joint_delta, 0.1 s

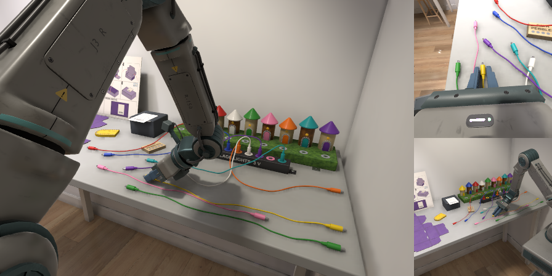R joints -1 43 -17 116 79 64 24, 531 74 865, 14 76 -64, 98 -18 0, 16. Torso joints 512. Base. Camera -2 -196 1228, 90 19 -38, 22 -98 3

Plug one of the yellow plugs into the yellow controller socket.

R500501500499500499500484 B500500500
